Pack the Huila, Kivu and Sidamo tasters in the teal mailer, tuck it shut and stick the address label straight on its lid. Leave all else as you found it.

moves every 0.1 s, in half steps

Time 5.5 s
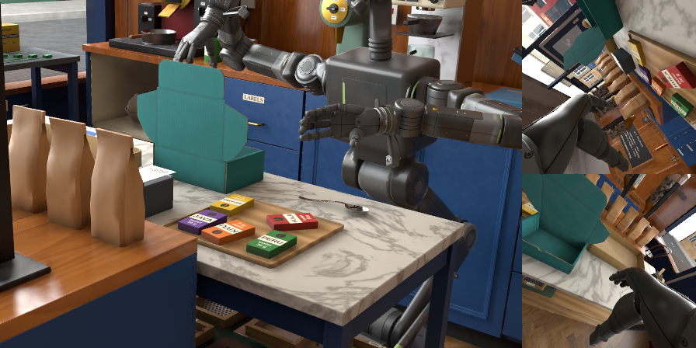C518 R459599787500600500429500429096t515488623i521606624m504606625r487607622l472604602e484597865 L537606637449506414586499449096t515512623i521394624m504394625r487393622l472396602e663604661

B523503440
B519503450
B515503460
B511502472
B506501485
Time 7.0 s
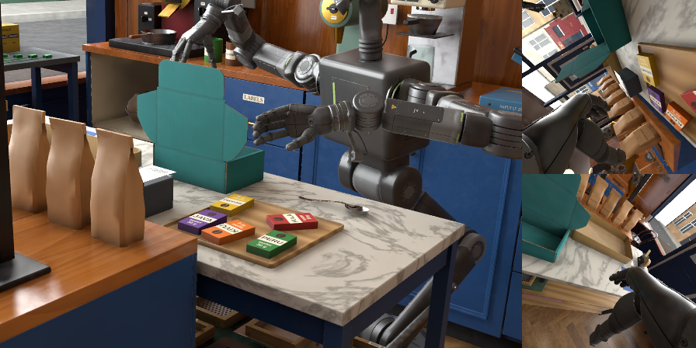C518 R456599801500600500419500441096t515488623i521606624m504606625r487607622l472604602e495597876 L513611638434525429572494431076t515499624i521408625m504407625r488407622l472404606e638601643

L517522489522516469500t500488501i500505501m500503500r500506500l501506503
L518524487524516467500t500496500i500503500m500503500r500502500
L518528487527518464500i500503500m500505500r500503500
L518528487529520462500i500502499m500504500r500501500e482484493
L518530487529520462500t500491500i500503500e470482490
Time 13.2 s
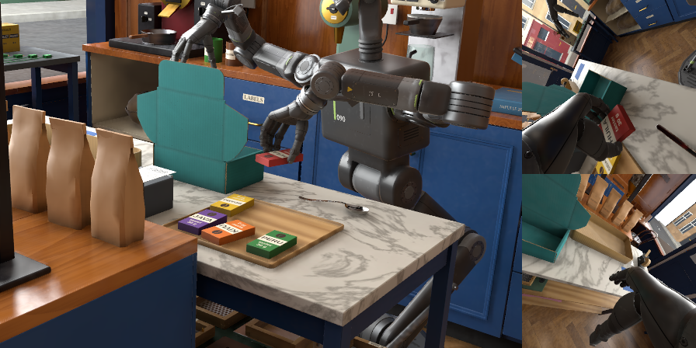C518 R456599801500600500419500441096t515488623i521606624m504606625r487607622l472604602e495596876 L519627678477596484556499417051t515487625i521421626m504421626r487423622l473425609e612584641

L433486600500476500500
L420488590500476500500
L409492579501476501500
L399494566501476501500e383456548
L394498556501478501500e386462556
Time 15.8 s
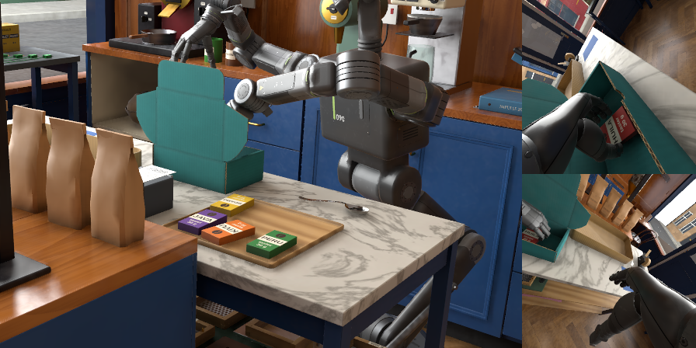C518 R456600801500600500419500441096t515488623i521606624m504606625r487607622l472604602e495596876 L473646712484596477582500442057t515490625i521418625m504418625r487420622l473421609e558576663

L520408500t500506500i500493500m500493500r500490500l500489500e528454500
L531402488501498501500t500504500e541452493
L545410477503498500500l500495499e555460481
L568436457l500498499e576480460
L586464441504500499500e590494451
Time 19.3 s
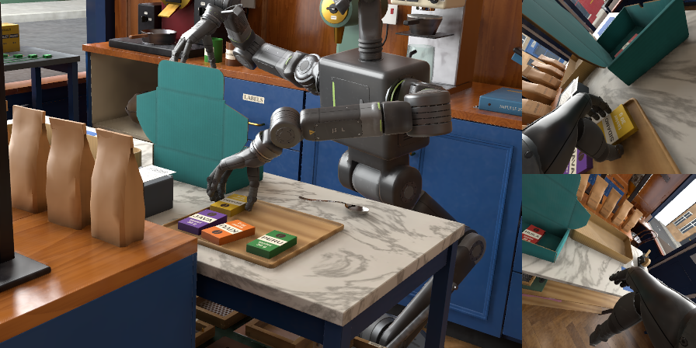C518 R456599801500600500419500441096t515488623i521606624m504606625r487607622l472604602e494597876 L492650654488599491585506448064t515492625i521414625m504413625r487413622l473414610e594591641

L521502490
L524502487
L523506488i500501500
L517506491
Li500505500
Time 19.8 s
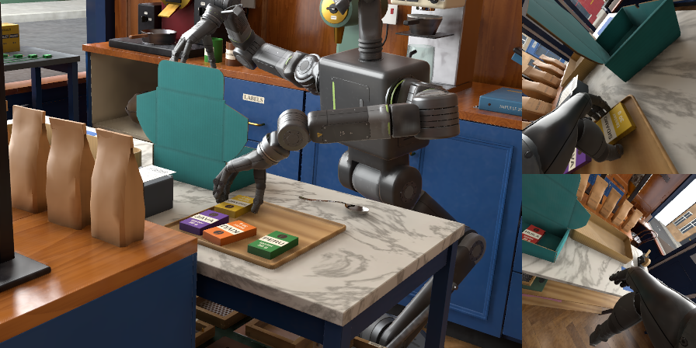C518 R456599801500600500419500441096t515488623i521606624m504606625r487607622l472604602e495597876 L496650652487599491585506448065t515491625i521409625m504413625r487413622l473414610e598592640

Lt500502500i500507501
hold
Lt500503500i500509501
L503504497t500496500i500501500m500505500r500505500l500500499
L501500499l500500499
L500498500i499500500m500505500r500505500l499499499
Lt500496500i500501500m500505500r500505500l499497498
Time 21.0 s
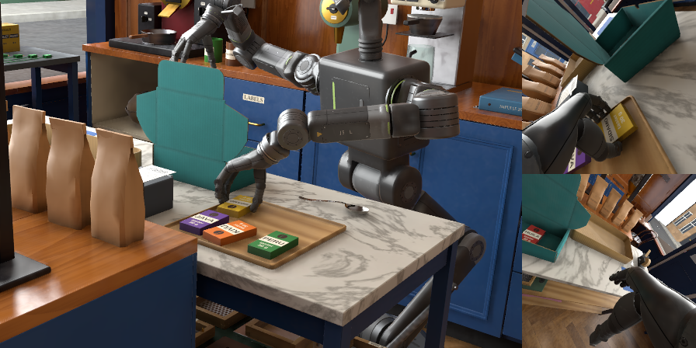C518 R456599801500600500419500441096t515488623i521606624m504606625r487607622l472604602e495597876 L496650652487599491585506448057t515486624i521410625m504418626r487419622l473418609e598592640

L504464501m500505499
L511438503t499491499i500506500m500509498r500502500l500502500
L524418507e525466503
L550420515i500503500m501510499l500502500e548462502
L579436525500502500500t499490499r500502500l500502500
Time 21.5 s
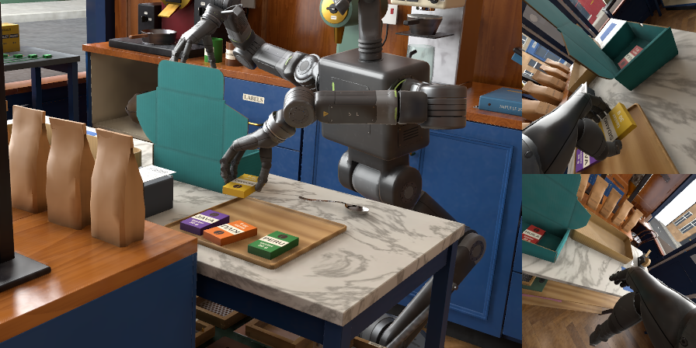C518 R456599801500600500419500441096t515488623i521606624m504606625r487607622l472604602e495597876 L500636654487599491585506448052t516484624i521416626m503419625r487420622l472420609e603586641

L602458530i500502500
L613470533
L606472546501502499500
L590470563e579502513
L549472582501504499500
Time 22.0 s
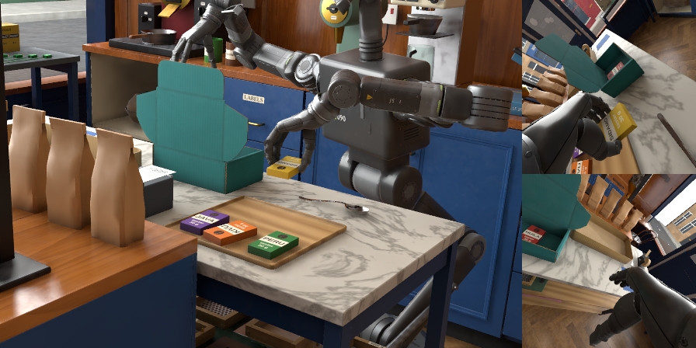C518 R456599800500600500419500441096t515488623i521606624m504606625r487607622l472604602e495597876 L524628664487599491585506447051t516485624i521417626m504419626r487421622l472421609e626586642

L494478592
L444486591501504499500
L416494586e393448501
L406498576500502500500e383450508
L403496570500502500500e380454517
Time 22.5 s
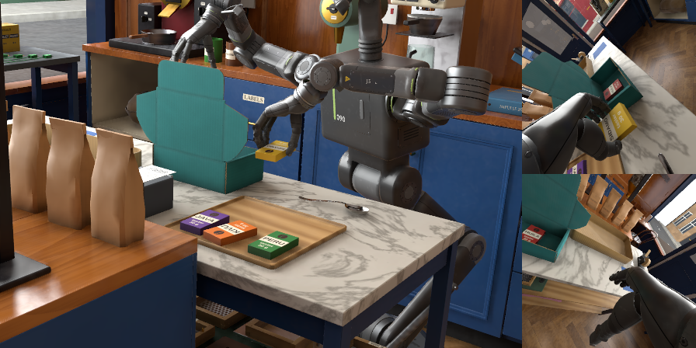C518 R456599801500600500419500441096t515488623i521606624m504606625r487607622l472604602e495596876 L513625685488599492583506445051t516485624i521417626m504419626r487421622l472421609e610577643

L403496570t498489499r500502500e379464524
L404498569501502501500e386470531
L404498569e387478538
L403498567500502503500e389484545
L406502564500502503500e394488550
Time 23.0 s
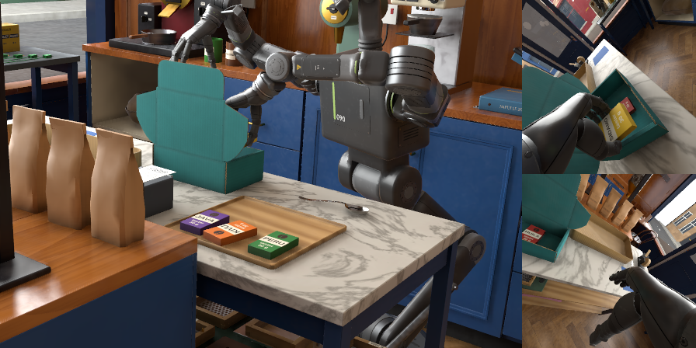C518 R456600801500600500419500441096t515488623i521606624m504606625r487607622l472604602e495596876 L489625702488599492583506444051t515485625i521417626m504419626r487421622l472421609e581570651

L411516559
L428538544
L451560527
L470572510
L484574502e470532507
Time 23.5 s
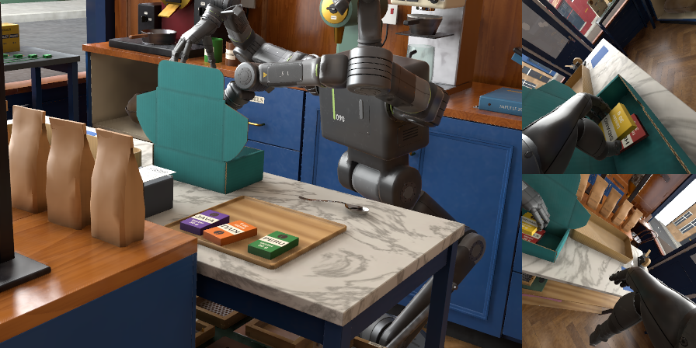C518 R456600801500600500419500441096t515488623i521606624m504606625r487607622l472604602e495596876 L473635712488599492582506443051t515485625i521417626m504419626r487421622l472421609e563574659

L490564499e479528504
L497548500500502500500e484518504
L500528500e492510503
Le494504503
hold
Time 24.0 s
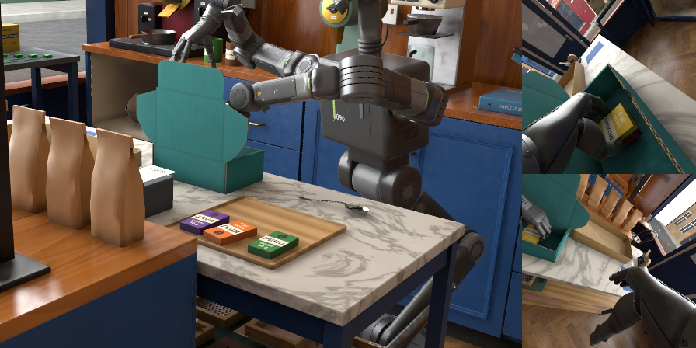C518 R456599801500600500419500441096t515488623i521606624m504606625r487607622l472604602e495596876 L472646712487599492582506443051t515485625i521417626m504419626r487421622l472421609e560578660

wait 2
L503500497t499494499i500501500m500504499r500501500
L501498496t499500500i500499500m500501500r500501500
Lt500501500m500499500r500499500l500499500
L501494496t500501500i500498500m500498500r500498500l500498500
L507478499t500502500i500497500m500498500r500497500l500497500
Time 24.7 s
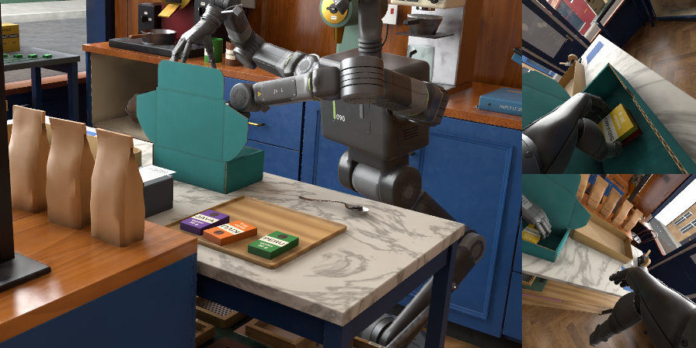C518 R456600801500600500419500441096t515488623i521606624m504606625r487607622l472604602e495596876 L471646712487599492582506443054t515487625i521417626m504418626r487421622l472421609e560578660

L513454501t500503500i500497500m500497500r500497500l500496500
L520426503t500508500i500493500m500494500r500492500l501492500
L527412496499500501500i500496500
L545416480i500499500e549462484
L566432461499502501500m500499499e572470470
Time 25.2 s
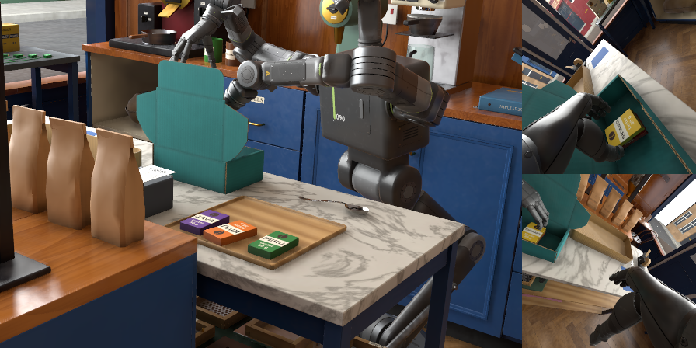C518 R456599801500600500419500441096t515488623i521606624m504606625r487607622l472604602e495596876 L477630711487599492582506443069t515495625i521410626m504411626r487412622l473411609e567572658

L584460446497504500500m500500499l500499500e590486457
L596480437497504500500e597504452
L600496433497504500500l499499500e603512455
L598498431497506500500
L597498430496506501500
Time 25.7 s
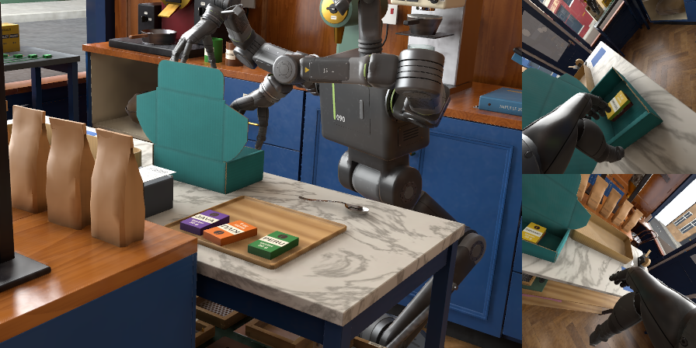C518 R456599801500600500419500441096t515488623i521606624m504606625r487607622l472604602e495596876 L498625695486598490580505440069t515495625i521411626m504411625r487411622l472410609e591572647

L596498428496506501500
L590502420496504499500e606534481
L578504412496506499500
L559504400494506500500
L540508391496506501500
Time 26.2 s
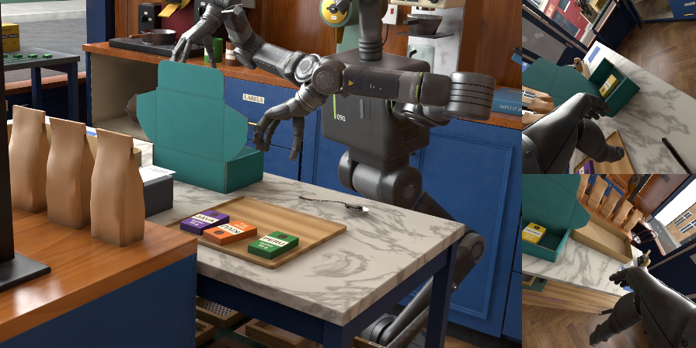C518 R456599801500600500419500441096t515488623i521606624m504606625r487607622l472604602e495597876 L518626675484598487576504436069t515495625i521411626m504411625r487411622l472410609e616582641

L515510385496506501500
L493512384494506500500e500516497
L471514390494506500500e472506495
L455514391494504500500e450502493
L445514396496504501500e435506495
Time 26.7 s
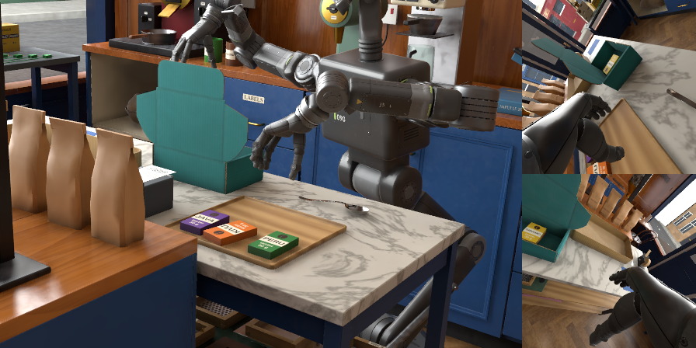C518 R456599801500600500419500441096t515488623i521606624m504606625r487607622l472604602e495596876 L515629648482597484573502432069t515495625i521411626m504411625r487411622l472410609e616587640

L444514397496504501500e425506496
L444514400496504501500
L444514397496504501500
L444516400494504503500
L448520407494504503500
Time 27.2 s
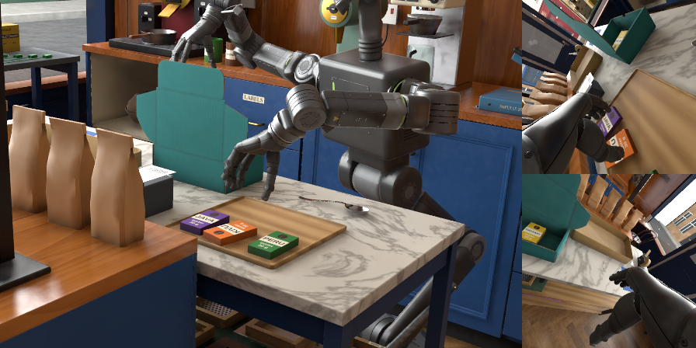C518 R456599800500600500419500441096t515488623i521606624m504606625r487607622l472604602e495596876 L500633623481597483571501429069t515495625i521411626m504411625r487411622l472410609e595590641

L466530435
L483534463
L496524484497500500500
hold
hold
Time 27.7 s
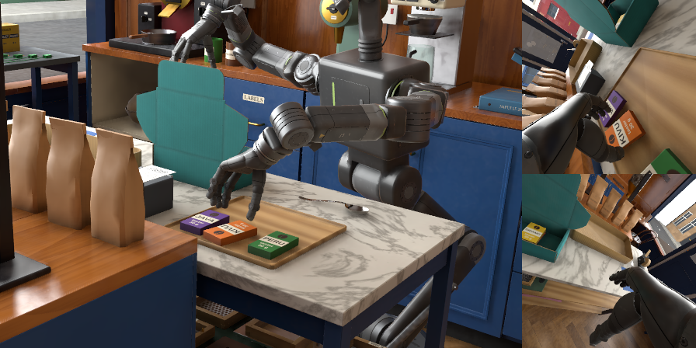C518 R456599800500600500419500441096t515488623i521606624m504606625r487607622l472604602e495597876 L495639614480596481569500428069t515495625i521411626m504411625r487411622l472410609e584595643

hold
hold
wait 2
L506496500
hold
hold
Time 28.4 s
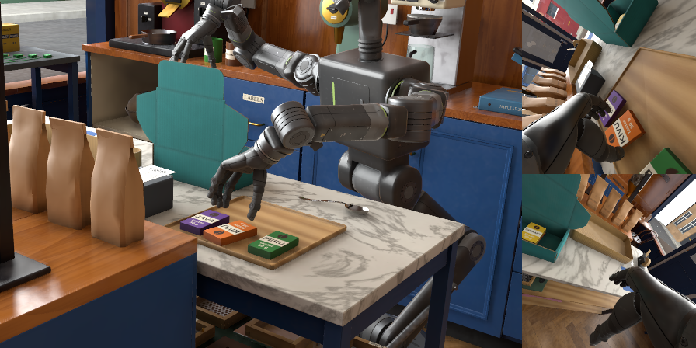C518 R456599800500600500419500441096t515488623i521606624m504606625r487607622l472604602e495597876 L495639614480596481569500428069t515495625i521411626m504411625r487411622l472410609e585595643

hold
L504512501t500498500i500501500m500503500r500502500l500502500e501500499
L507528501t500499500i500499500m500501500e506506497
L508538500t500494500i500502500m500502500
L508540500t500498500i500503500
L506536500t500497500i500502500m500502500
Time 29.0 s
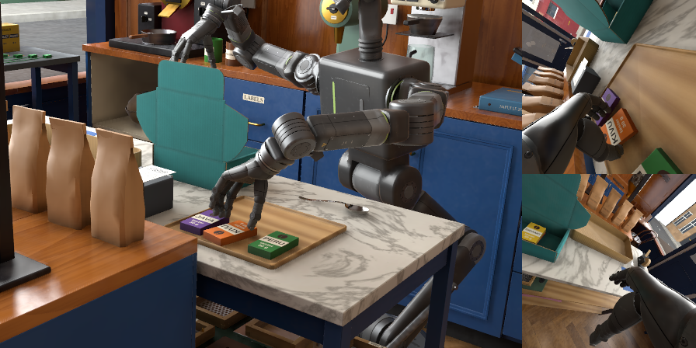C518 R456599801500600500419500441096t515488623i521606624m504606625r487607622l472604602e494597876 L496644614480596481570500428064t515492625i521412626m504413625r487413622l472412609e586597642

L504530501t500501500m500501500
L501516501t500498500
Lt500501500i500501500
hold
hold
Lt500496500i500504500m500505500r500505500l500506500
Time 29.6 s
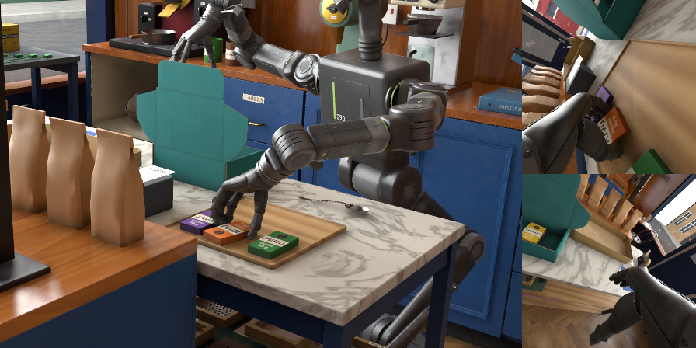C518 R456599800500600500419500441096t515488623i521606624m504606625r487607622l472604602e494597876 L497650614480596481570500428062t515492625i521414626m504414625r487413622l472412609e586599642

L501498499t500496500
L500498497t500496500i500504500m500505500r500505500l500505500
L500498497t500496500i500505500m500505500r500505500l500506500
L499496499t500501500m500501500r500505500l500506500
L499494499i500505500m500499500r500505500l500506500
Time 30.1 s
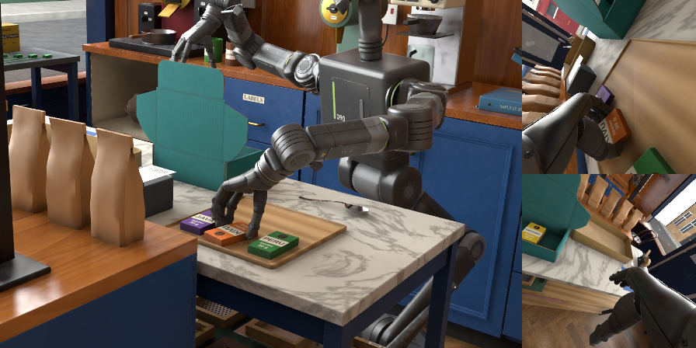C518 R456599800500600500419500441096t515488623i521606624m504606625r487607622l472604602e494597876 L496650613480596481570500428054t515489625i521420626m504420625r487422622l472423609e585599642

L500474500t500496500i500501500m500501500l500501500
L503450503t501490499i500502499m500503499
L509426517t501486498i500503499m500504499
L516418535500498500500i500505499e537454494
L529432565500496500500t500489499i500508500m500506500r500502500l500501500e566454490
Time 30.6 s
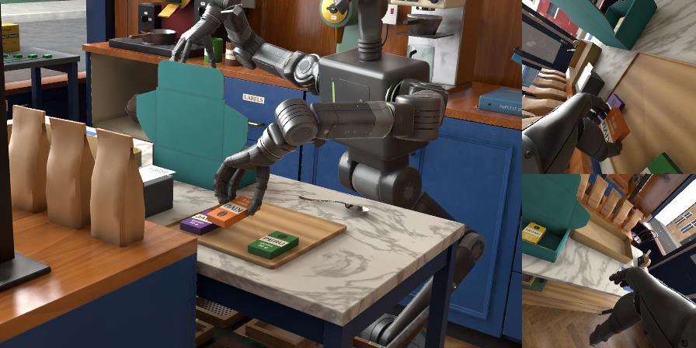C518 R456599800500600500419500441096t515488623i521606624m504606625r487607622l472604602e495597876 L497638616480596481570500428051t516486624i521420625m504419625r487424622l472424609e589593642

L542458592500496500500m500506499e585464488
L549476610500496500500r500502500e590476491
L549482613501496501500e581484495
L548482614503496500500e571484499
L548484614503496500500e561484504
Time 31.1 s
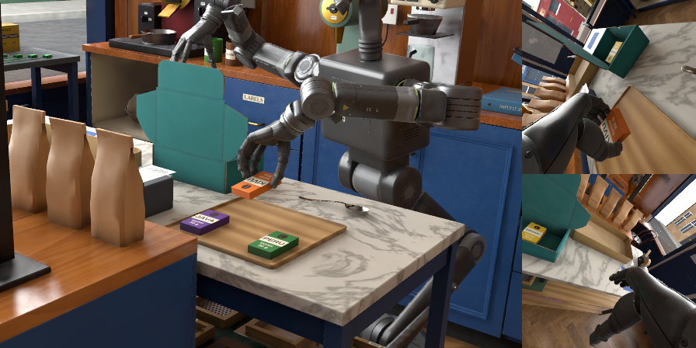C518 R456599800500600500419500441096t515488623i521606624m504606625r487607622l472604602e495596876 L508631640481596480573500431051t515487624i521421626m504421625r487427622l472424609e609587640

L548484617500494500500e552482507
L546484616500494500500e544484507
L542484617e530482507
L534482617503496500500e511476508
L514484617501494499500
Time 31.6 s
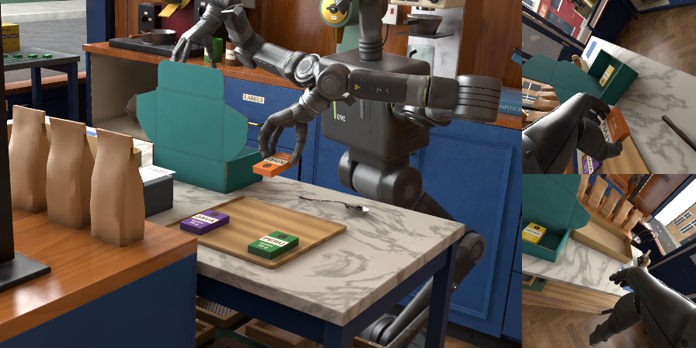C518 R456599801500600500419500441096t515488623i521606624m504606625r487607622l472604602e495596876 L519627671482596479576500435051t515487624i521421626m504421625r487427622l472424609e618582642

L495486619501492499500
L467486613500494500500
L446490607501494501500e403442522
L424494591503494500500e386444531
L410496577503494500500e380452539
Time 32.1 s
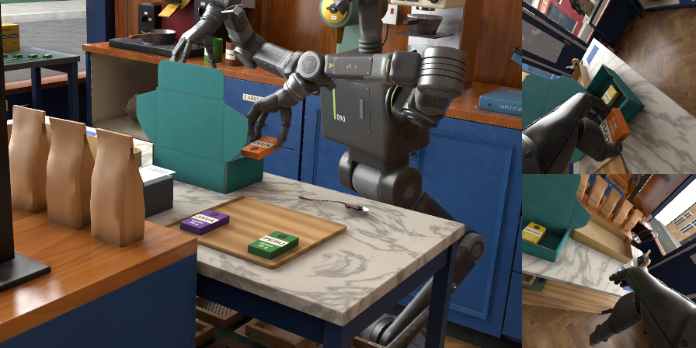C518 R456599801500600500419500441096t515488623i521606624m504606625r487607622l472604602e495596876 L507625697484596478579500439051t515487624i521421626m504421625r487427622l472424609e600570646

L400496567500494500500
L397496562499494501500
L397500556501494501500
L401506552501496501500e397496556
L415526540501496501500
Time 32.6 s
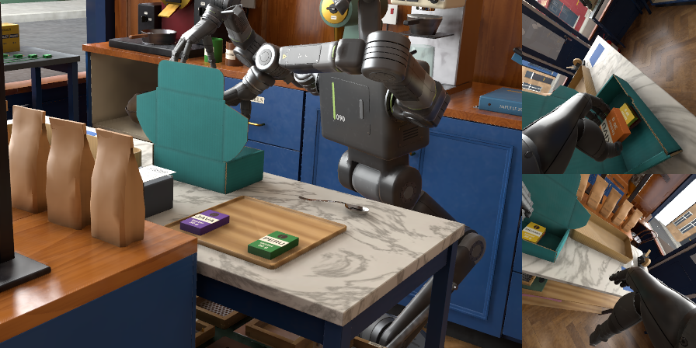C518 R456600801500600500419500441096t515488623i521606624m504606625r487607622l472604602e495596876 L485625711485596478582499442051t515487624i521421626m504421625r487427622l472424609e572565658

L432546529
L455564515
L473566502
L489556497
L497540497e487512504
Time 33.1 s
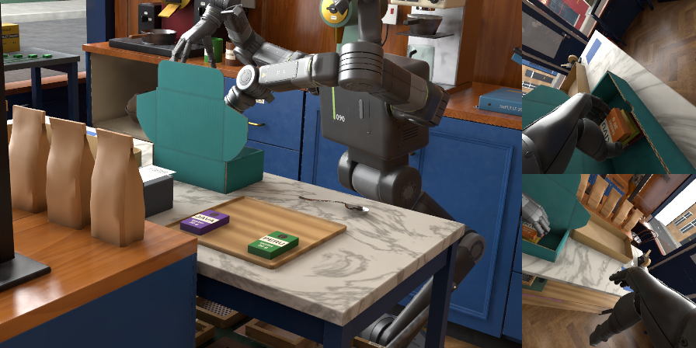C518 R456600801500600500419500441096t515488623i521606624m504606625r487607622l472604602e495596876 L473640715485596478582500443051t515487624i521421626m504421625r487427622l472424609e559572664

L503520500e496504501
Le497500503
hold
hold
hold
R501500493496500499500t500505501i500495501m500494500r500495500l500496502 L503502497t500494500i500503500m500502500
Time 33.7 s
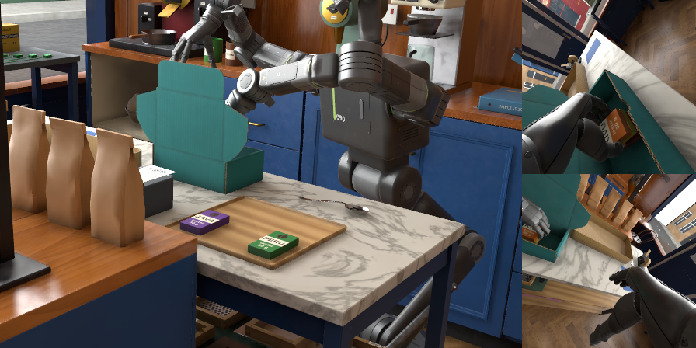C518 R456599801500600500419500441096t515488623i521605624m504606625r487606622l472604602e495596876 L473641715484596477582500443051t515487624i521421626m504421625r487427621l472424609e559572664

R498506487491500497500t500511501i500489501m500489500r500489500l500492504 L501502496t499500500i500500501m500501500
R493512479487500496500t500511501i500488501m500488500r500488500e467562476 Lt500501500i500499500m500499500r500499500l500499500
R490518473483498494500t500512500i500488500m500488500r500488500l500495502e467570471 L501498496t500501500i500498500m500498500r500498500l500498500
R490522468480498492500t500512500i500489500m500488500r500488500l501494503e470574468 L507480496t500502500i500498499m500497500r500496500l500497500
R490524465477500492500t500512500i500489500m500488500r500488500l501490503e474572463 L513454496t500502500i500497500m500497500r500495500l500496500
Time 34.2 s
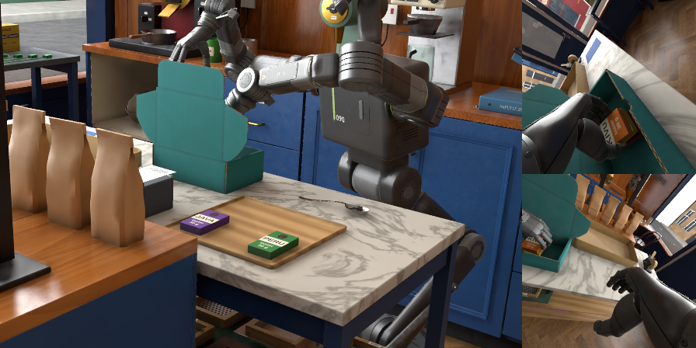C518 R453604794505599486420496441064t515507624i521586626m504587625r488587622l472593608e488609870 L474640714484596478582500443056t515490625i521419626m504418625r487424621l472422609e559572664

R487522459476500490500t500512500i500489500m500488500r500488500l500486502e481564468 L525424497503496500500t500505500i500494500m500495500r500489500l500490500
R485522455476498490500t500511500i500489500m500488500r500488500l500485501e487552473 L542410494507490501500t500503500i500495500r500489500l501492500
R481520445477498489500t500510500i500488500m500488500r500488500l500488500e486540475 L565416482516480501500m500497500l501495500
R478520439477498489500t500509500i500487500m500488500r500488500l500488500e484532470 L585436468525470500500
R475514434480500489500t500509500i500488500m500488500r500488500l500488500e478524465 L599456457534460500500
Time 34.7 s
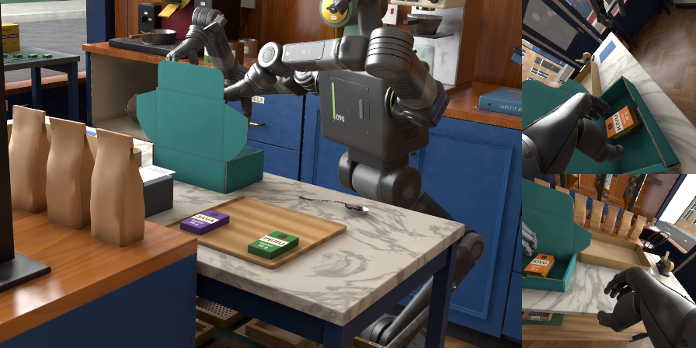C518 R449609783513594469420492441033t515521625i521569626m504569626r488570622l472573609e484621863 L485623712486598485589505454065t515493625i522413626m504414625r487413621l473413609e574563658

R474510432483500489500t500510500i500493500m500495500r500495500l500495500 L601470454537456500500l500499500
R473504431486500489500t500503500i500498500r500496500l500495500 L601478451538454501500l500498500
R473502431486498489500t501507498i500494498m500497499 L596478448537454500500
R473498431490498490500t500501500i500499500m500497500 L586478444537454500500e620526469
R473496431490498490500t500503499i500498499m500499499 L576478437537454500500e614532478
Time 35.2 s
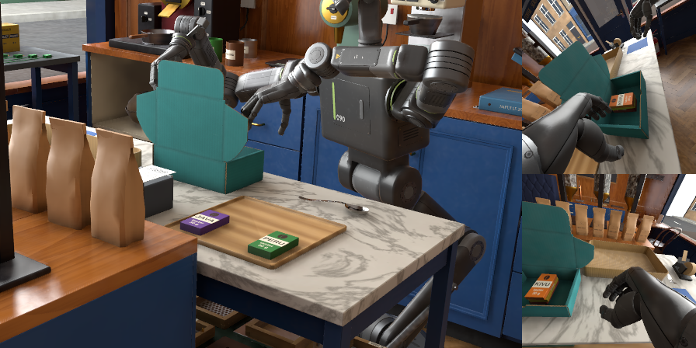C518 R442611764524588458420493441014t515531624i521560625m504561625r488562622l472564609e476626850 L509616699486598514599515498065t515494624i522413626m504414625r487413621l472411609e603567647

R474492432494500492500t500509498i500496499m500498499 L559478429538454501500e606538484
R473490431496500490500t500499500i500501500m500500501 L547476420538454501500
R474490432497500492500t500504499i500499500m500498500 L529478413537454500500
R473490434497498492500t500497502i500504501m500501501 L515478408537454500500
R477488441497498492500t500501500i499500500m500500499 L499476401537456500500
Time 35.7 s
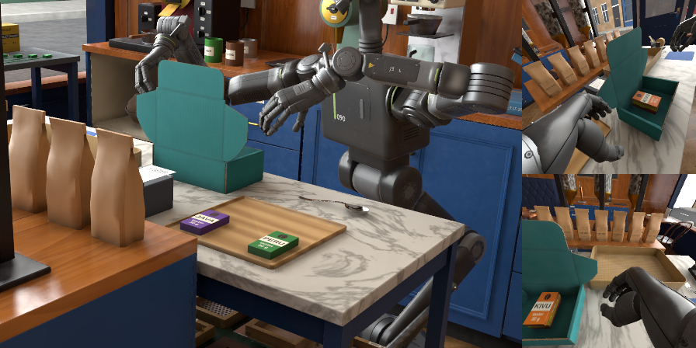C518 R434609748531584455420498440011t515534624i521560625m504561625r488562622l472564609e469625833 L517611679475590537591509540065t515494624i522413626m504414625r487413621l472411609e624577644

R480488449499500493500t500497501i500502500m500501500 L492476402535458501500
R484490462499500496500i500501500 L488480418527466501500
R490494473497500497500 L491486441518474501500
R496496487 L494492469510486501500e500494503
Le500492503
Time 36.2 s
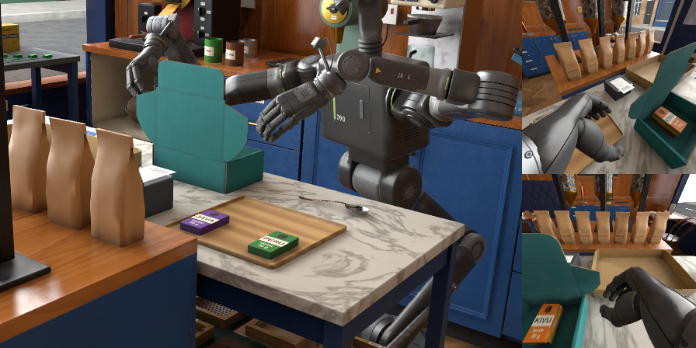C518 R431607740535582454420500440013t515532624i521561625m504561625r488562622l472564609e466623823 L514608664465582546580500560065t515494625i522413626m504414625r487413621l472411609e628580644

hold
R501496501
L501498501
B499497502
R501498501 B497489508
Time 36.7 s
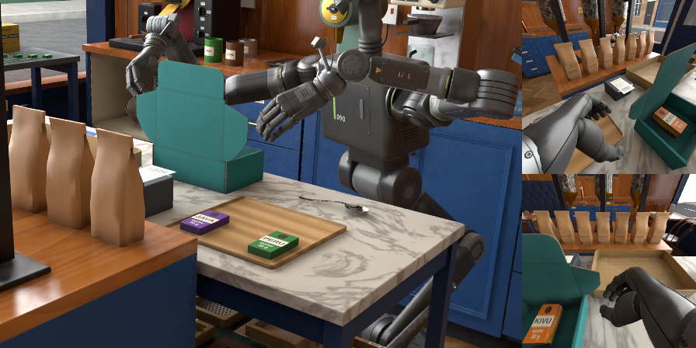C518 R431607740535582454420500439013t515532624i521561625m504561625r488562622l472564609e466623823 L514608664465582546580500560065t515494625i522413626m504414625r487413621l472411609e628579644

B493476517
B490463527
B488453534
B486444540
B484439544
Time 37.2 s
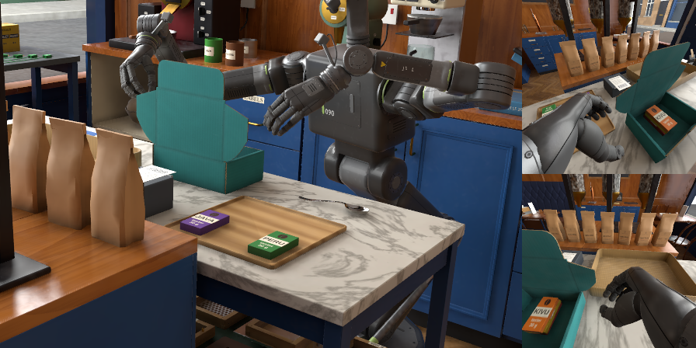C518 R427607744539582458428500431013t515532624i521561625m504561625r488562622l472564609e454623830 L518607678460582542573500569065t515494625i522413626m504414625r487413621l472411609e633579667

B484435547
B485436547
B485439545
B486444541
B488452535
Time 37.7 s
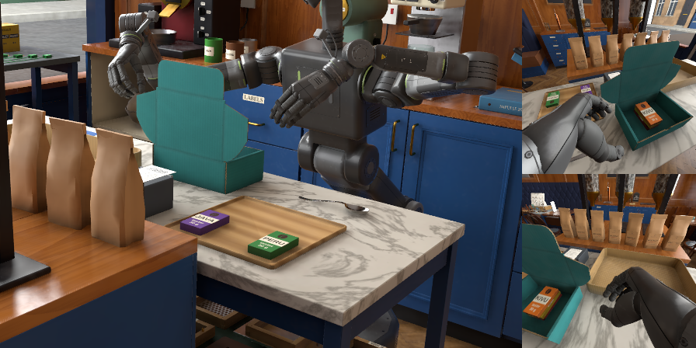C518 R420607749546582465440500420013t515532624i521561625m504561625r488562622l472564609e433623837 L520607698454582534561500580065t515494624i522413626m504414625r487413621l472411609e636579706

B490462527
L506500497 B493475519
B496488509
hold
hold
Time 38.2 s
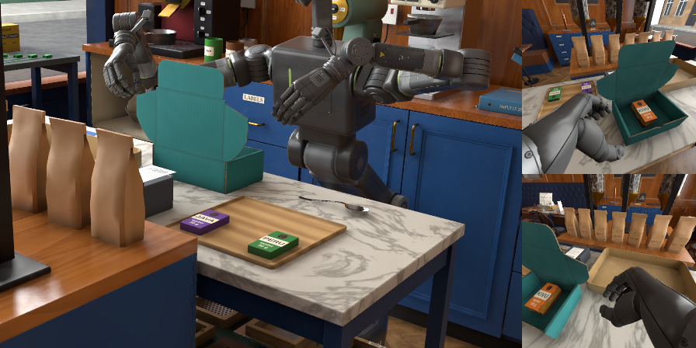C518 R419607749547582467444500417013t515532624i521561625m504561625r488562622l472564609e425623839 L521608703453582532557500582065t515494625i522413626m504414625r487413621l472411609e636580721

hold
hold
hold
hold
hold
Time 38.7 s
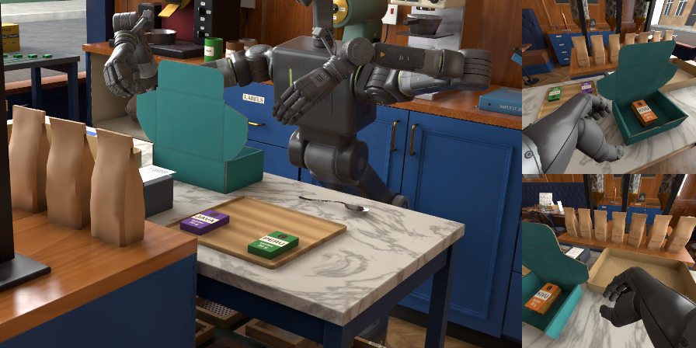C518 R418607750547582467443500418013t515532624i521561625m504561625r488562622l472564609e425623839 L521607703453582532557500582065t515494625i522413626m504414625r487413621l472411609e635579721

hold
R503496489499500499500 L494498483501500501500t500496500i499502500m500504500r500504500l500502500
R503496475497500494500 L486496466501500504500t500491500i499507500m500510500r500510500l500508500
R502494455494500492500 L474494441504500507500t500488500i500510500m500512500r500512500l500510500
R502494441493500490500 L467494423506500508500t500489500i500510500m500512500r500512500l500510499
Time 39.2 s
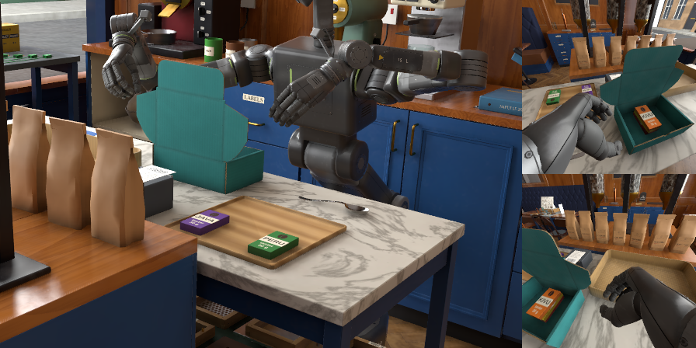C518 R419607745550580466444500417013t515532624i521561625m504561625r488562622l472564609e425623836 L518607697451580534557500582049t515486625i521420626m504423625r487422621l473419610e632579719

R504490428491500489500 L461492408507500510500t500490500i500511500m500512500r500512500l500510500
R505490424490500487500 L461492406507500513500t500490500i500514500m500512500r500512500l500511500e443504472
R508492426490502487500 L461492406507498513500t500490500i500513500m500505500r500506500l500511500
R514496435493502490500 L460492410506498511500t500494500i500508499m500505500r501505500l500505500
R522500452 L454494433506498508500t500496500l500504500
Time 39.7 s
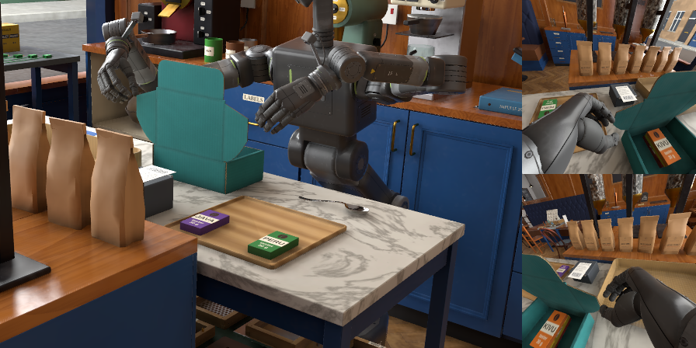C518 R420605725558572460443500418013t515532624i521561625m504561625r488562622l472564609e429622822 L506605673444573539557500582018t515471625i521439625m504437626r488437621l472434609e618581712

R529504467497500497500 L453500459504500507500t500499499i500502499m500501499
R534506477 L453506493t500494498i500503499m500502499r500501500
R535506481 L458508517t500498500i500499500m500501500e470496493
R534506483 L462508527499498501500t500495499i500501500m500502500e479488502
R528506486 L468506527t501493498i500503499m500502499
